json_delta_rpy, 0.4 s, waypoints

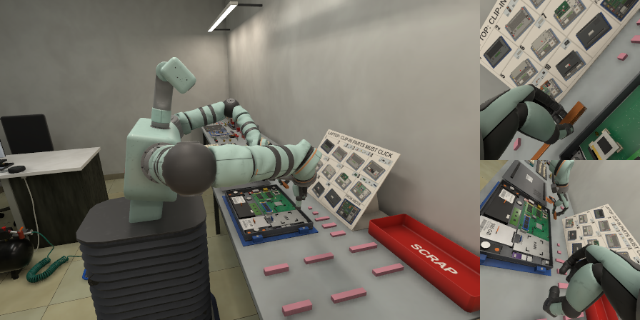R 449 -329 162, 0 1 -100, 57 82 1, 14, tips 14 21 90, 14 58 92, 5 37 63. L 564 49 61, 7 7 -100, -100 0 -7, 9, tips 13 -29 104, 17 -51 105, 3 -51 105. Base. Camera 127 -943 534, 22 92 -32, 97 -25 -3

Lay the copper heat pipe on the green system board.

{"right": {"position": {"x": -0.2, "y": 0.1, "z": 0.0}, "thumb": {"thumb_x": 0.0, "thumb_y": -0.1, "thumb_z": 0.0}, "index": {"index_x": -0.8, "index_y": -0.2, "index_z": -0.7}, "middle": {"middle_x": 0.0, "middle_y": 0.1, "middle_z": 0.0}}, "left": {"position": {"x": -23.2, "y": -121.5, "z": 0.6}, "rotation": {"roll": -0.3, "pitch": -2.8, "yaw": 0.1}, "grip": 0.00, "thumb": {"thumb_x": 0.0, "thumb_y": -17.0, "thumb_z": -6.0}, "index": {"index_x": 0.0, "index_y": 11.3, "index_z": -4.0}, "middle": {"middle_x": 0.4, "middle_y": 6.0, "middle_z": -2.6}}}
